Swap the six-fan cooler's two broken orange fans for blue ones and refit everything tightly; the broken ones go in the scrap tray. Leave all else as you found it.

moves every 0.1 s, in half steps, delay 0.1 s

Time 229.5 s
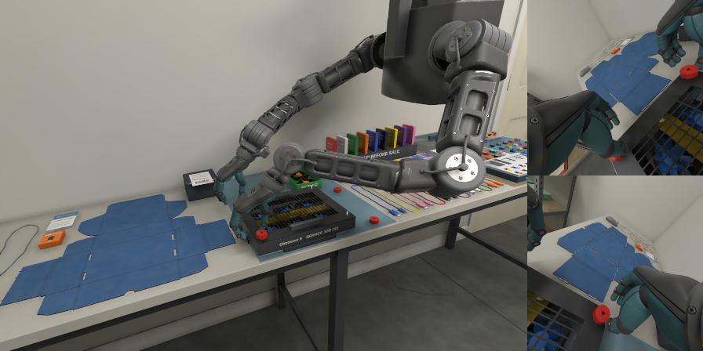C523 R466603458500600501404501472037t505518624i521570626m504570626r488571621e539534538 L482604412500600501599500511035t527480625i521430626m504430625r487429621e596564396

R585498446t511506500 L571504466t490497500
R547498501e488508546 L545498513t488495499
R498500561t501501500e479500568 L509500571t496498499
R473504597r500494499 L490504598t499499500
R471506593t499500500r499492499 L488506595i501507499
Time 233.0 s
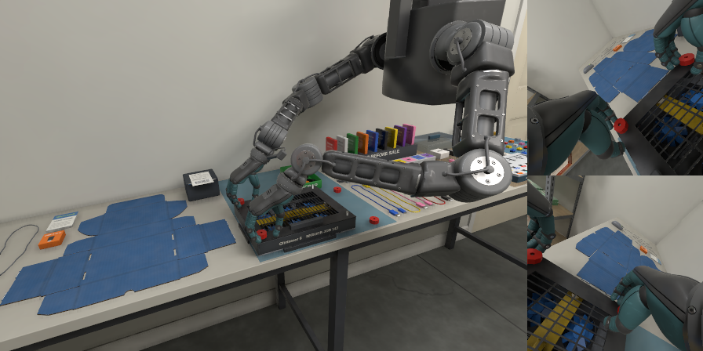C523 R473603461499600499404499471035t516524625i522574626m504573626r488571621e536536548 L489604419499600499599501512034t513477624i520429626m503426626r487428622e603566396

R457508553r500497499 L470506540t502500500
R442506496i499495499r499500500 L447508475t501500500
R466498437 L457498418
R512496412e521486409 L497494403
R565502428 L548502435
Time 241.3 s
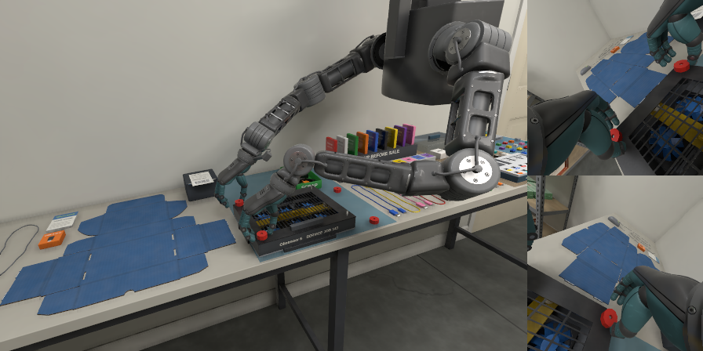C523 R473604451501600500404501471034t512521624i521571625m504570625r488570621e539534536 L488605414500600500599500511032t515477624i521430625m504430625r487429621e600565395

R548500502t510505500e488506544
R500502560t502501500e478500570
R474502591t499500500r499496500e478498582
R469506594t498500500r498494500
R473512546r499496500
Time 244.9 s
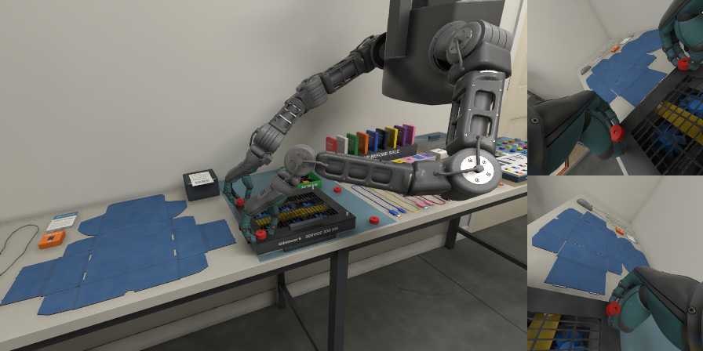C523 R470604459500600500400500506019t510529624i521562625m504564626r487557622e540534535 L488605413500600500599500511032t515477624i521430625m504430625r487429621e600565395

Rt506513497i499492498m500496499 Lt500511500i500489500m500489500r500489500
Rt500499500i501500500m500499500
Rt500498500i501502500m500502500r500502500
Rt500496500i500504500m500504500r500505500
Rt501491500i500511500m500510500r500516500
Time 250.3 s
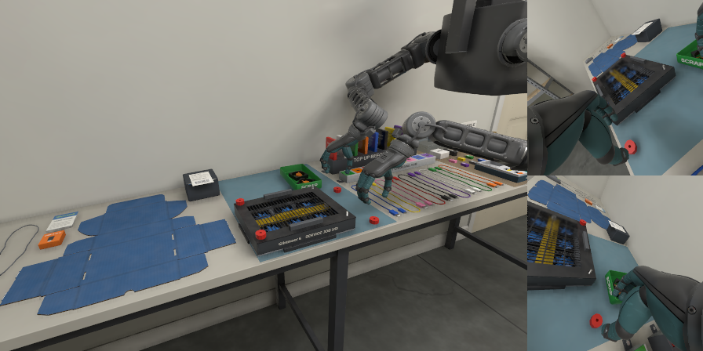C523 R557598495500600500406500533054t515512624i521582626m504581625r487582622e598538576 L571598442500600500598500521054t515488624i521419625m504419625r487419621e678566414

hold
R502522499t500506500i500495499m500495500r500495500 L501520495t500494500i500505500m500505500r500505500
R501546497i500495499 L503542489
R503562498i500495500m500495500r500495500 L506562490i500505500m500505500r500505500
R502566499t500500501i500500501m501500500r500497500 L502570496t500496500m500501500r500503500
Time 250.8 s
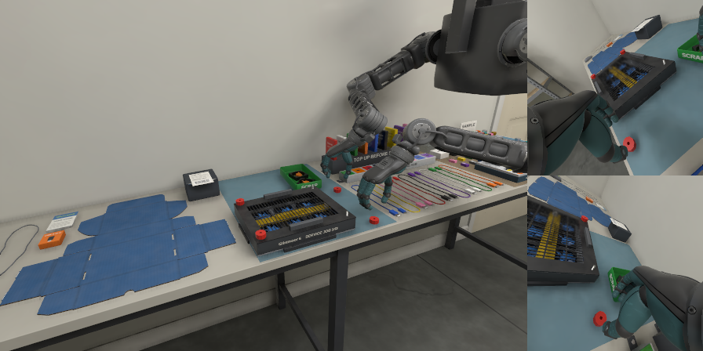C523 R557606495500600500406500533044t515517624i521577625m504577625r487577622e600541574 L571605440500600500598500521044t515483624i521424625m504424625r487423622e681567414

R500554500t500506500i500497500m500499500 L500558500t501483498i500509499m500505499
R498536501t500502500i500498500m500498500 L500540500t500495500i500504500m500502500
R500522500t500509498i500494499m500496499 L499524498t501486497i500509498m500506499
R500516500t499500500i501500500m500501500 L500516500t499508501i500496500m500499500
R500508500t500498500i500501500m500500501e499496498 L499508503
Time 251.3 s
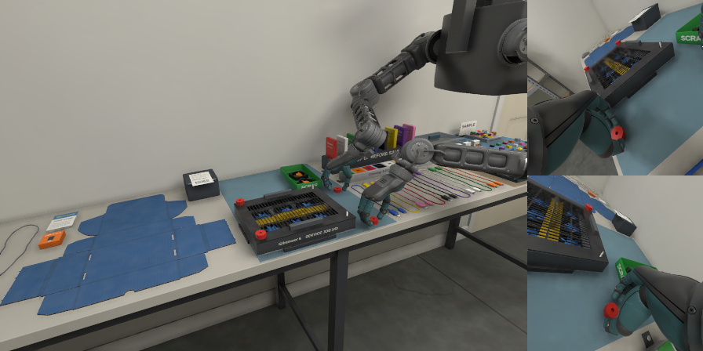C523 R557616495500600500406500533036t515522624i521573625m504575625r487575622e603545572 L571616440500600500598500521030t516474623i521430624m504428625r487425622e682569417

Rt500496501m500500501 L500504500t499511502i500494501
Lt500505501
hold
hold
hold
R498500501
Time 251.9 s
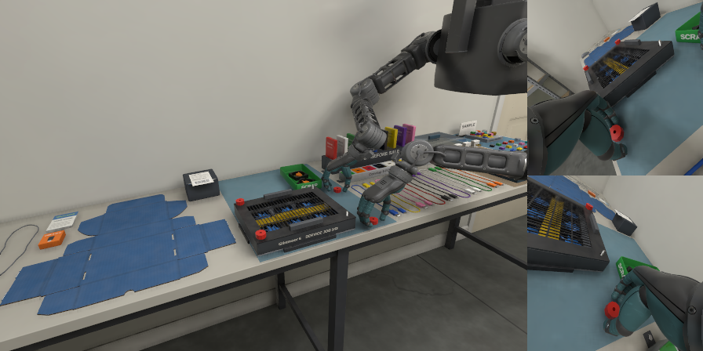C523 R557616495500600500406500533040t515519624i521574625m504574626r487575622e603544572 L571616440500600500598500521041t515481625i521426625m504426625r487425622e682569417

hold
L499500498
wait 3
Rt500505500i500496500m500495500r500494500 Lt500493499i500504500m500504500r500505500
hold
Rt500505500i500496500m500495500r500494500 Lt500494500i500504500m500504500r500505500
Rt500504500i500496500m500494500r500494500 Lt500497500i500504500m500504500r500505500
Rt500504500i500496500m500495500r500494500 Lt500497500i500504500m500504500r500505500
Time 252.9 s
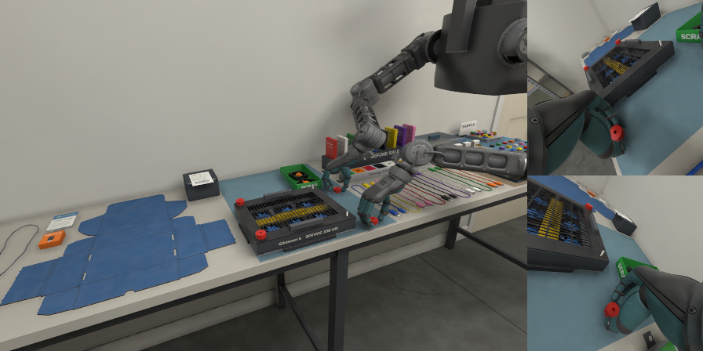C523 R557616495500600500406500533029t515525624i521570625m504568626r487568622e602544572 L571616440500600500598500521029t515474624i521431625m504431625r487431622e682569417

Rt500504500i500496500m500494500r500494500 Lt500496500i500504500m500504500r500505500
Rt500505500i500496500m500494500r500494500 Li500505500m500504500r500505500
Rt500505500i500496500m500494500r500494500 Lt500496500i500505500m500504500r500505500
Rt500501499i501500500m500499499r500497500 Lt500501500i501500500m500502500r500505500
Rt500506498i500498499m500499498 Lt500495499i500501499m500499500r500502500
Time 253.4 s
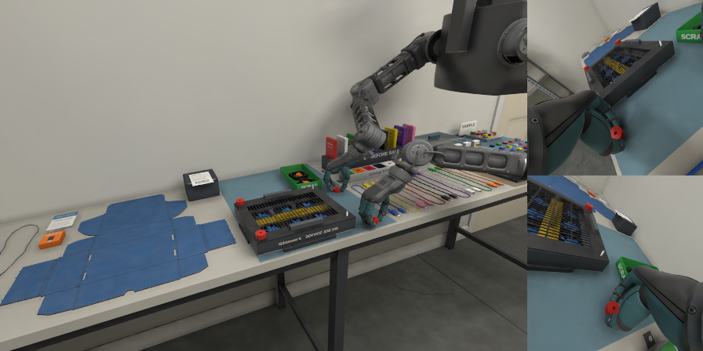C523 R557616495500600500406500533021t515528625i521565625m504562626r487559622e602544572 L571616440500600500598500521022t515472625i521435626m504435625r487439622e682569417

Rt501512497i500496499m500497498 Lt501490497i500504498m500501499
Rt501514496i499494498m500496498 Lt501486496i499507498m500502499
Lt501488497m500504499
Ri500492498m501494498 Li500508498
Rt500511497 Lt500490497
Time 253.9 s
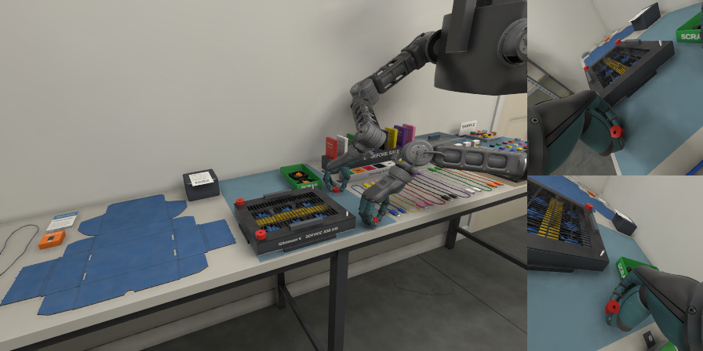C523 R557616495500600500406500533019t516530624i521566625m504563625r487559622e602544572 L571616440500600500598500521020t516469624i521435625m504434625r487440622e682569417

hold
R500482500i499492498 L500488500
R498452501 L500464500
R485426495500492500500 L493440500
R465412483500478500500 L480422498500502500500
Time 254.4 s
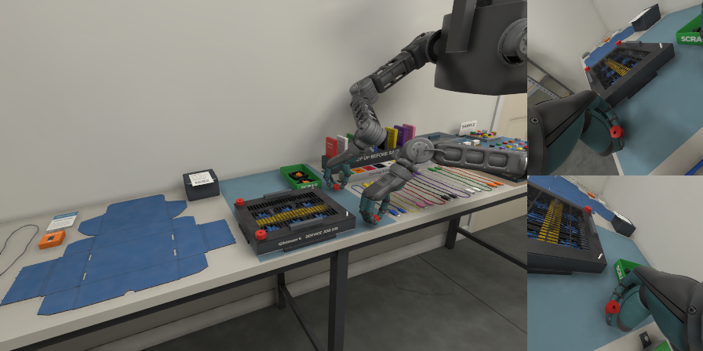C523 R557609495500600500405500533019t515530624i521566625m504562625r487559622e600541574 L571611440500600500598500521020t515470624i521436625m504435625r487440622e681568416

R446420474500464500500e474452508 L462420494500506500500
R432440466500452500500e478452501 L443432489500508500500
R425460462500446500500e484460496 L430450487500508500500
R425470462499446498500e490470487 L424464489500510500500
R433478467499452498500e496480481 L431474489500510500500i499507498m501505498
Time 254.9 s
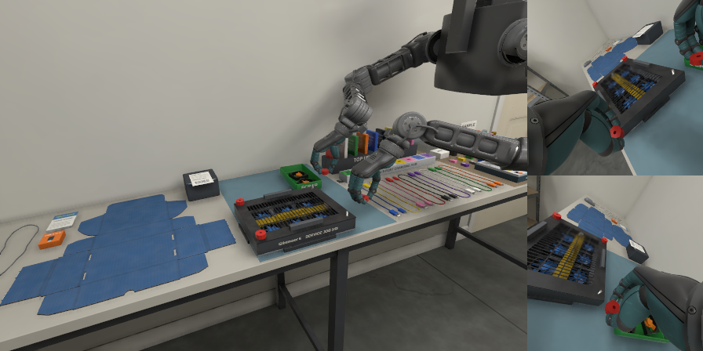C523 R541593487500600501400500494019t515530624i521566625m504562625r487559622e595530573 L558594438500600500599500515020t515470624i521436625m504435625r487440622e665564415

R449484476498464501500e498484485 L449482492500506500500
R471496487498480501500 L472494495500504500500
R490506494498492501500 L492506498
R499512498 L500512500
R500512500 L500510500
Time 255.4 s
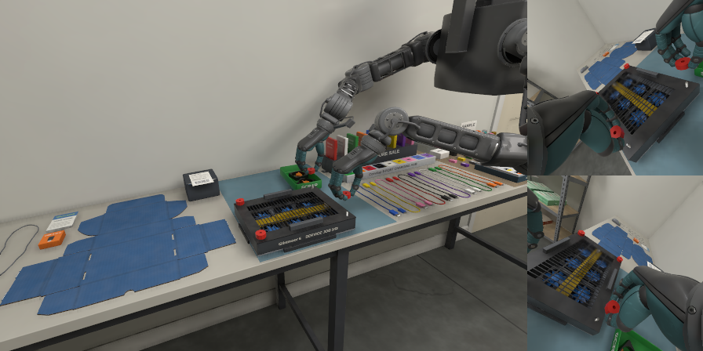C523 R531591482500600500404500472019t515530624i521566625m504562625r487559622e595528570 L549592436500600500599500511020t515470624i521436625m504435625r487440622e659562416

L500506500
L500502500
R502502499
hold
hold
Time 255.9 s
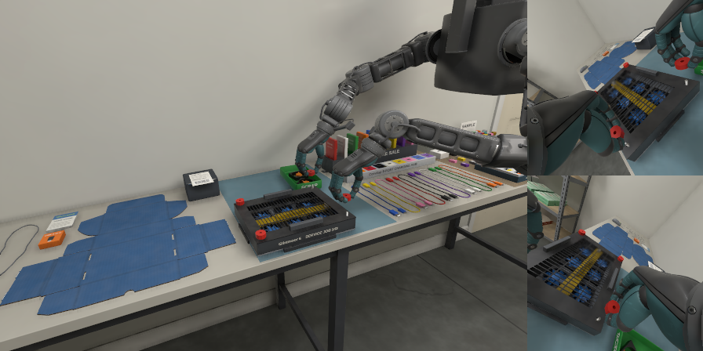C523 R531592482500600500404500472019t515530624i521566625m504562625r487559622e596529570 L548593436500600500599500511020t515470624i521436625m504435625r487440622e659563416

hold
R507518500 L504516495
R513534499 L507530492
R512538500 L508534493
R503528498 L503526498
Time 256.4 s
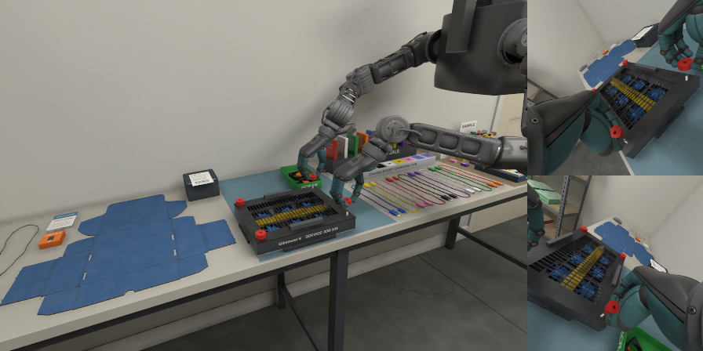C523 R533598482500600500404500472019t515530624i521566625m504562625r487559622e597532570 L550599435500600500599500511020t515470624i521436625m504435625r487440622e661564416

R497518499 L498518501
R500512500 L498512501
R500508500 L500510500
R500508500 L502508499
L499506498
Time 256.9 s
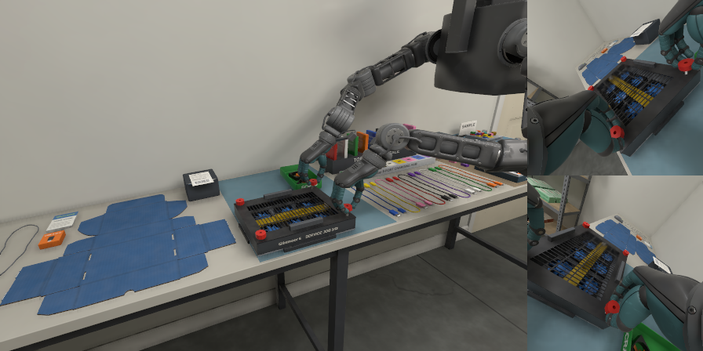C523 R533601482500600500404500472019t515530624i521566625m504562625r487559622e598533569 L549601435500600500599500511020t515470624i521436625m504435625r487440622e662564417

R498504501
R500504500 L501502502
R502504499
R502502499 L500504500
hold
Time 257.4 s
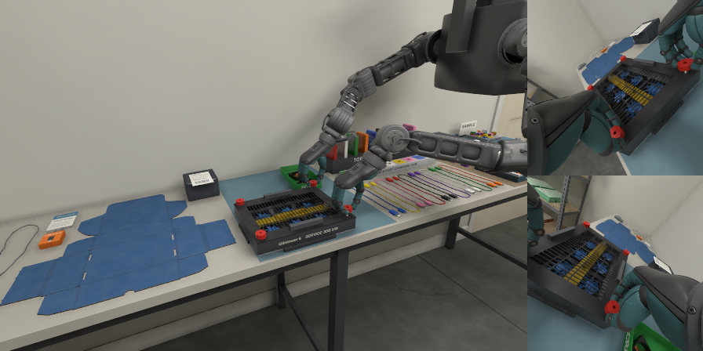C523 R533602482500600500404500472019t515530624i521566625m504562625r487559622e598534568 L549602435500600500599500511020t515470624i521436625m504435625r487440622e662564417

R501502502 L500502500
hold
hold
hold
R500504500 L500504500
R500506500t502511497m500495499 L500506500
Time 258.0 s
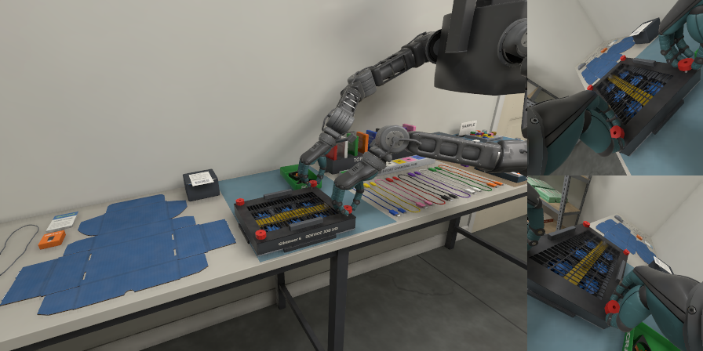C523 R533602482500600500404500472019t515530624i521566625m504562625r487559622e598534569 L549602435500600500599500511020t515470624i521436625m504435625r487440622e662565417

hold
R500502500 L500502500
hold
R502502499
hold
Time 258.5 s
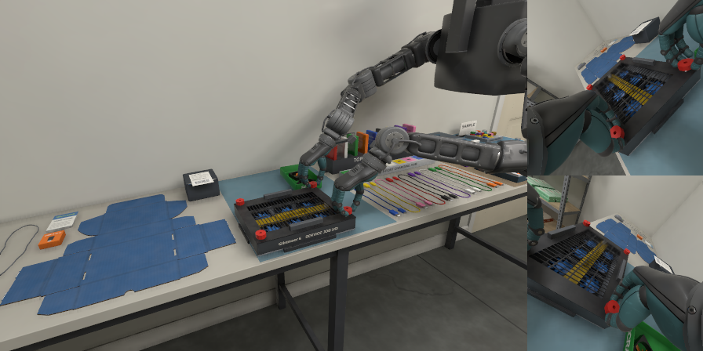C523 R533603482500600500404500472019t516530624i521566625m504562626r487559622e598534568 L549603435500600500599500511020t515470624i521436625m504435625r487440622e662565417

hold
hold
hold
R500502500t500506499i500496499m500498499 L500502500t501495499i500503499m500503499
Rt499500500i500499500m500499500 L500504500t501500500i500500501m500501500
Rt500498500i500502500m500502500r500502500 Lt500502500i500498500m500498500r500498500
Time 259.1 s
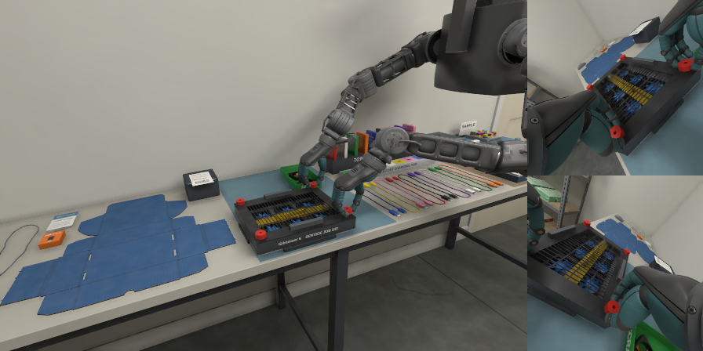C523 R533603482500600500404500472020t516529624i521566625m504562626r487559622e598534568 L549603435500600500599500511020t516471624i521436625m504435625r487440622e662565418

R504500495t500496500i500504500m500504500r500505500 L502502496t499504500i500496500m500495500r500495500
R527502463t500495500i500506500m500509500r500511500 L518500476
R548504440502498499500i500505500m500509499r500511500e512496456 L534500462r500496500
R537504472t499498500i500501500m501505498r500507500 L527502494t500501500r500495500
R508502530i500498500m501500498r501499499 L509504548t500501500
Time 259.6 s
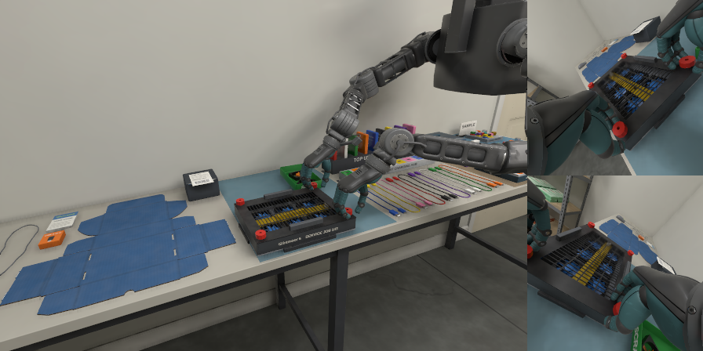C523 R538604475500600500404500471034t516523624i521572625m504573625r486578623e599534564 L553603431499600500599501511033t515475624i521424626m504430625r487434622e666564415

R484504581i500498500m500498500r502493498 L497506587i499508499r500498500
R475504588m499496500r501491498 L491506593502500499500i500512498
R456506551m499490499r500496499 L468506541m501506499
R442508499i498492499m500496500r500499500 L447508480i501500500
R467500438i500497500m500499500r500501500 L458498420i500497501r501501499
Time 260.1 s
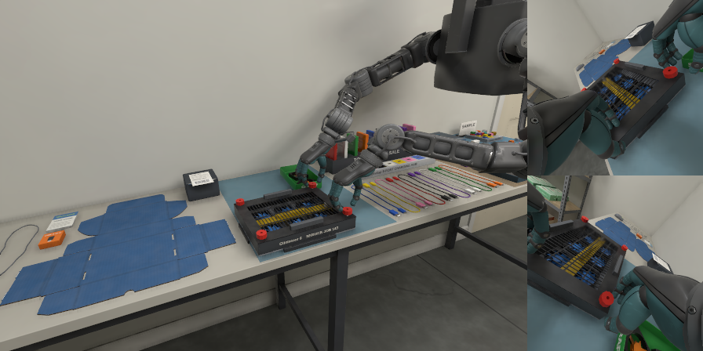C523 R531605489501600501404501471032t515523624i521571625m504570625r488570621e598534570 L548605444500600500599500511029t515476624i521434624m504430625r487430622e658566422

R512496410i500499500 L497494400500500500500t500501500m500499500r500498500
R564500426e513496458 L547500434i500498500m500499500
R585498444t512507500i500501500 L570498464t487496500
R546496499 L542496517t491495499
R498500564500502500500t501501500 L508502574t498499500
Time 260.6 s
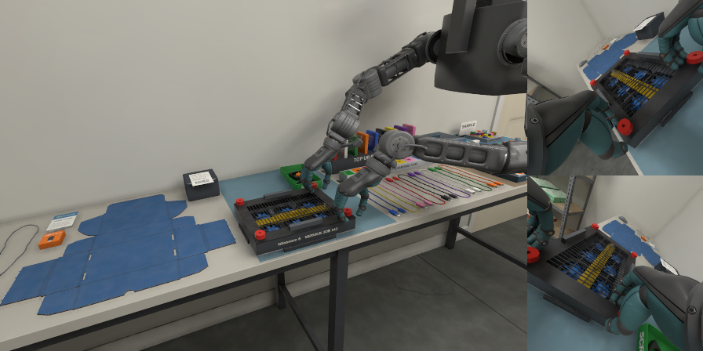C523 R540604473500600500404500471031t516524624i521570625m504570625r488573621e599534563 L554604429500600500599500512032t514476624i521430625m504430625r487429622e667565415

R470504596r499498500 L490504598t501500500
R464506602r497491499 L487506598
R454510561 L469508546i501505500
R443508501i499493499r500499500e505486449 L448508477i500501500m500503499
R466498434 L459496417m500501500
